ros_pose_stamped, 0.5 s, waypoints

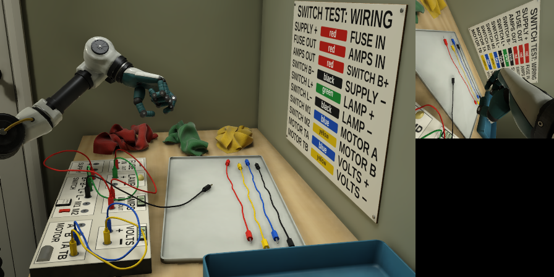R 483 -510 210, -8 -56 -82, 90 -39 18, 10, tips 18 29 107, 18 65 108, 6 44 74, -10 41 66, -21 39 60. Base. Camera -148 -1386 503, 64 70 -31, 74 -67 0
pose: {position: {x: 0.4826, y: -0.5104, z: 0.2104}, orientation: {x: 0.812, y: 0.502, z: -0.192, w: 0.227}}
gripper: {position: 0.0102}
thumb: {thumb_x: 0.0176, thumb_y: 0.0291, thumb_z: 0.1066}
index: {index_x: 0.0177, index_y: 0.0651, index_z: 0.1081}
middle: {middle_x: 0.0062, middle_y: 0.0435, middle_z: 0.0744}
ring: {ring_x: -0.0096, ring_y: 0.0405, ring_z: 0.0656}
little: {little_x: -0.0213, little_y: 0.0390, little_z: 0.0596}
base: {forward: 0.0000, left: 0.0000, turn_left: 0.000}

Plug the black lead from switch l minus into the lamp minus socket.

pose: {position: {x: 0.4769, y: -0.5076, z: 0.2145}, orientation: {x: 0.812, y: 0.502, z: -0.190, w: 0.229}}
gripper: {position: 0.0103}
thumb: {thumb_x: 0.0178, thumb_y: 0.0292, thumb_z: 0.1066}
index: {index_x: 0.0177, index_y: 0.0655, index_z: 0.1080}
middle: {middle_x: 0.0062, middle_y: 0.0435, middle_z: 0.0743}
ring: {ring_x: -0.0096, ring_y: 0.0406, ring_z: 0.0657}
little: {little_x: -0.0210, little_y: 0.0398, little_z: 0.0590}
base: {forward: 0.0161, left: -0.0079, turn_left: 0.025}
